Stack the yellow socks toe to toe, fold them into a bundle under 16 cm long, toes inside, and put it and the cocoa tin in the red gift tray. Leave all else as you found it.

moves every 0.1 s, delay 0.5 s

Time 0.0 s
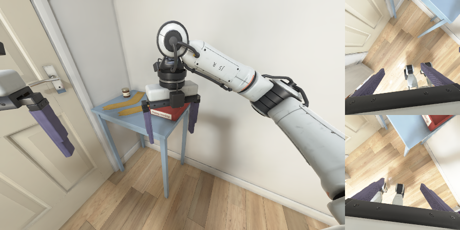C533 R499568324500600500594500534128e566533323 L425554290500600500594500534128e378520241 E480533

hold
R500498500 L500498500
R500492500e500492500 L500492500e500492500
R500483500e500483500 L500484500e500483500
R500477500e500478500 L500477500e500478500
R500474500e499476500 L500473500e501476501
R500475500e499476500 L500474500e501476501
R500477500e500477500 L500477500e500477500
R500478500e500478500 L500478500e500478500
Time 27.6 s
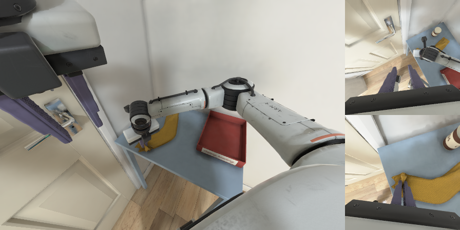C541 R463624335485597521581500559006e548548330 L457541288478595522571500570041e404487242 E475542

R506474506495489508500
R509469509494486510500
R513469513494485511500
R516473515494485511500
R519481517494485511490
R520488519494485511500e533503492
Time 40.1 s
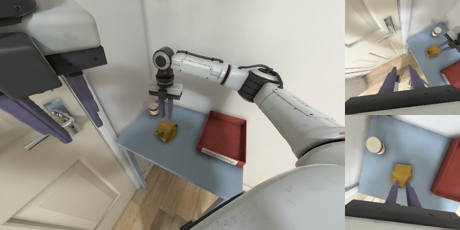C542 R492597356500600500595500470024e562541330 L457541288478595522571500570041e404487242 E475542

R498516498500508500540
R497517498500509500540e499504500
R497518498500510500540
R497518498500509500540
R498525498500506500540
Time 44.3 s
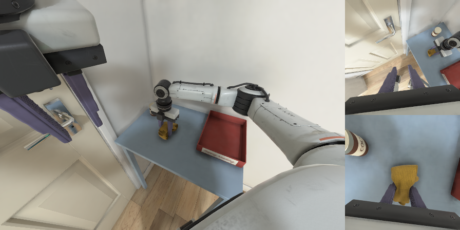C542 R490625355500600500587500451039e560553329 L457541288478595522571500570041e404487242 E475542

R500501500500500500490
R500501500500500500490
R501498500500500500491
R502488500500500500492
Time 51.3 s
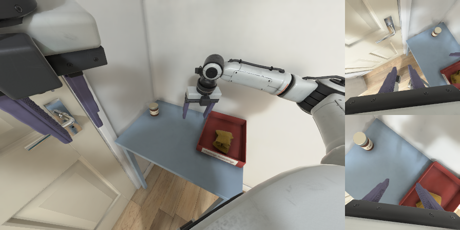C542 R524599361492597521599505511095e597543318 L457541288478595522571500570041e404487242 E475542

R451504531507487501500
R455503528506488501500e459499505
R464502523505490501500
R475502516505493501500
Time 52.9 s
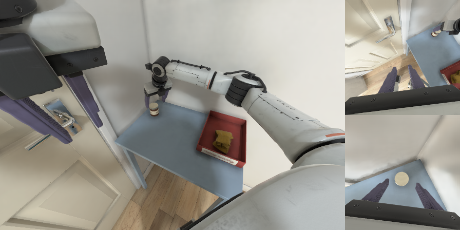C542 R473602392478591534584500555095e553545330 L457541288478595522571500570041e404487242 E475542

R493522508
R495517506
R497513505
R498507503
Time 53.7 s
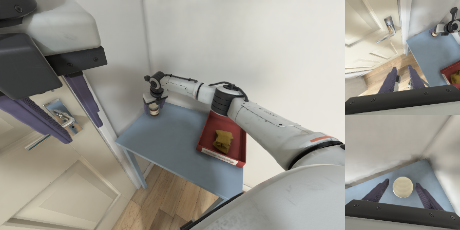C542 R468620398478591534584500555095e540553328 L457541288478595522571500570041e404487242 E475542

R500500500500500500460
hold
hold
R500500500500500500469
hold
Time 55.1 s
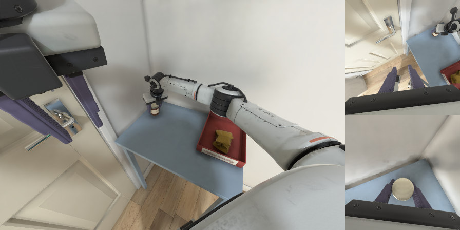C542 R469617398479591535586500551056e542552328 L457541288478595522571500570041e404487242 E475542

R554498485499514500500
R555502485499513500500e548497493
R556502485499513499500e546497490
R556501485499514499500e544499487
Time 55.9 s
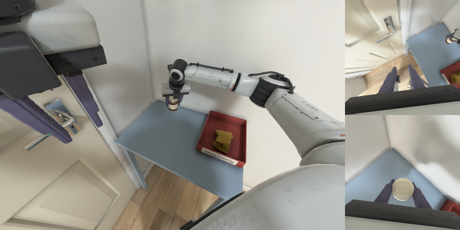C542 R505603389494591541599500515056e577545327 L457541288478595522571500570041e404487242 E475542

R555501485499514500500
R555501485500513500500
R555501484500513500500
R555501484499514499500
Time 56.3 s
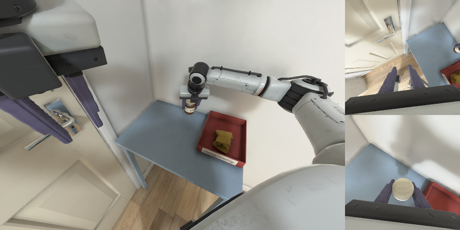C542 R529604382502591541600500495056e594544320 L457541288478595522571500570041e404487242 E475542

R552501485499513499500
R543501488500511500500
R532501490500508500500
R521500494499505499500
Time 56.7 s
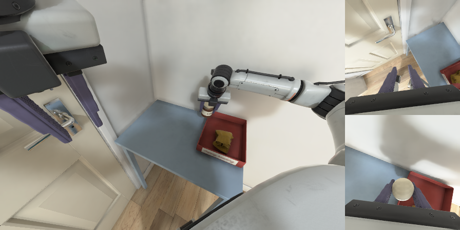C542 R553604375510591540597501475056e610543308 L457541288478595522571500570041e404487242 E475542

R512499497499503499500
R505500499
R501500499
hold
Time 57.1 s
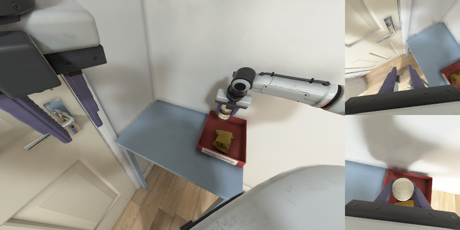C541 R572605370516591538591501459056e619540297 L457541288478595522571500570041e404487242 E475542

hold
R501509500
R501519501
R501526501
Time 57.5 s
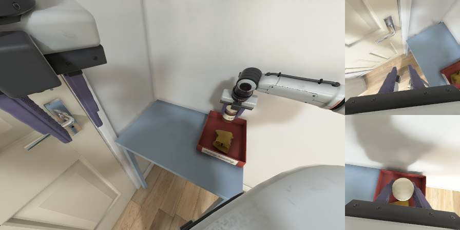C542 R575605369518591536590500456056e620540296 L457541288478595522571500570041e404487242 E475542

R500526500
R500520500
R500513500
R500509500
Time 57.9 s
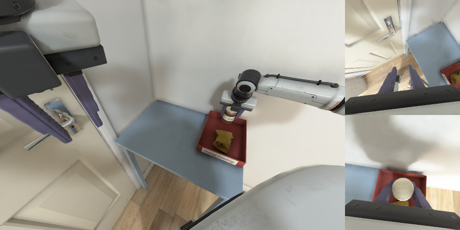C541 R575609369518591536590499457056e620541296 L457541288478595522571500570041e404487242 E475542

R500508499
R500505500
hold
hold
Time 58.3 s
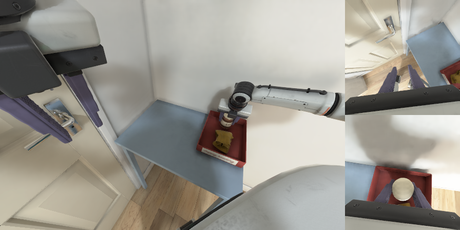C542 R575617369518591536590499457056e620542297 L457541288478595522571500570041e404487242 E475542

hold
R500500500501500500528
hold
hold
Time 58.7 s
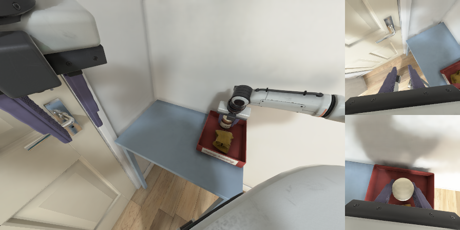C542 R575620369518591536590500457056e619542297 L457541288478595522571500570041e404487242 E475542

hold
hold
hold
R499495498
R498487494
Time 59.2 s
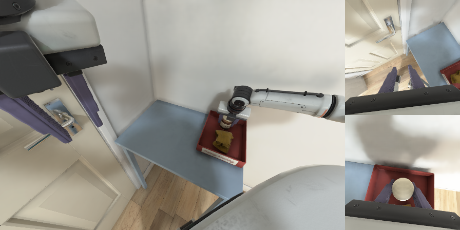C542 R575620369518591537590500457077e620542297 L457541288478595522571500570041e404487242 E475542

R496478491
R494470489
R494466488
R495463490
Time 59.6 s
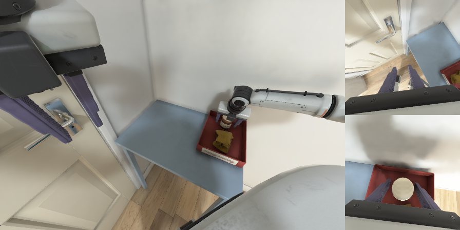C542 R575619369518591537590500457084e620542297 L457541288478595522571500570041e404487242 E475542

R496462493
R498460496499500500500
R500465499
R500474500
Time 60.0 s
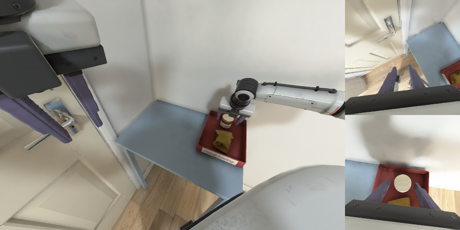C542 R573607364518591537590500457084e621540294 L457541288478595522571500570041e404487242 E475542

R500485501
R500494500
hold
hold
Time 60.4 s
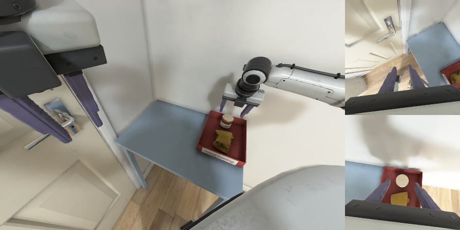C541 R572591362518591537590500457084e621538294 L457541288478595522571500570041e404487242 E475542

hold
hold
hold
hold
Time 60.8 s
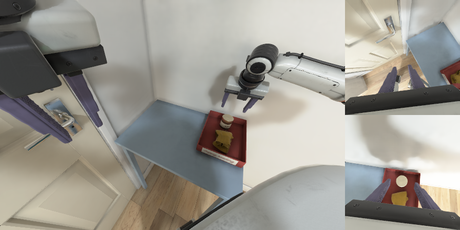C542 R572587362518591537590500457084e621538295 L457541288478595522571500570041e404487242 E475542

hold
hold
hold
hold
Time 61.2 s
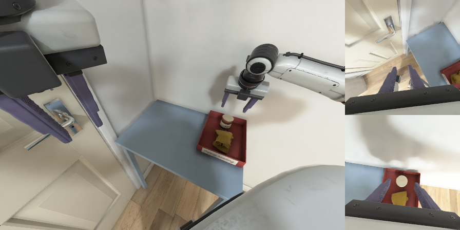C542 R572587362518591537590500457084e621538295 L457541288478595522571500570041e404487242 E475542

hold
hold
hold
hold
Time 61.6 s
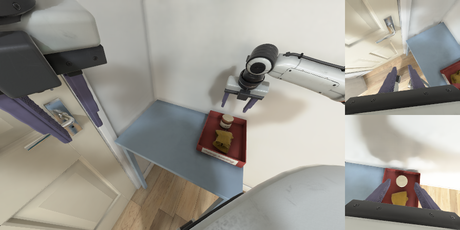C542 R572587362518591537590500457084e621538295 L457541288478595522571500570041e404487242 E475542

done
